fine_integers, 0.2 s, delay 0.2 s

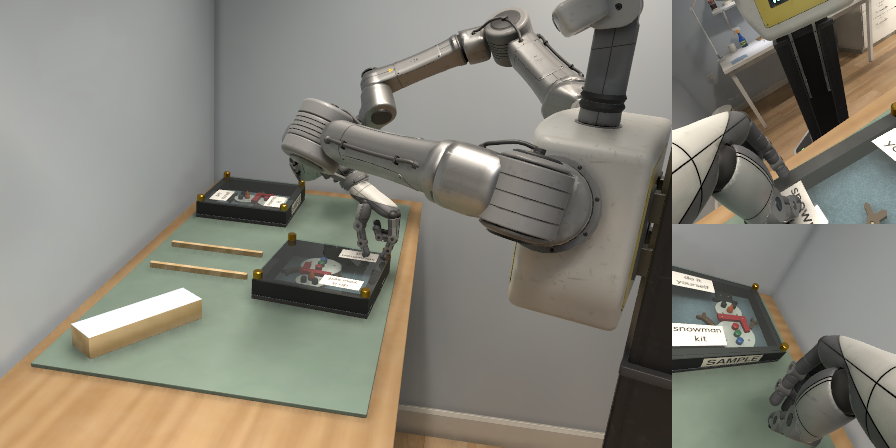R 700 -416 120, 0 0 -100, 89 -46 0, 5, tips 17 40 134, 25 61 135, 7 62 136, -11 43 72. L 464 -137 69, -7 20 -98, 98 20 -3, 10, tips 16 -32 134, 16 -70 136, 7 -47 80, -11 -43 71. Base. Camera -94 1113 635, 43 -83 -35, -87 -48 6
70010,-41614,11984,-26840,-16286,7,535,1677,3990,13438,2540,6125,13547,721,6166,13578,-1069,4308,7174,46412,-13741,6897,-18738,-22867,-1571,997,1553,-3214,13414,1628,-6952,13554,689,-4709,8030,-1073,-4313,7095,0,0,0

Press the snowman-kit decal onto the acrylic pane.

70019,-41622,11965,-26839,-16285,4,548,1719,3992,13440,2541,6139,13551,690,6160,13585,-1068,4308,7183,46320,-13648,5766,-18727,-22848,-1562,996,1530,-3183,13429,1600,-7003,13555,681,-4724,8061,-1076,-4312,7105,-3,-1,4
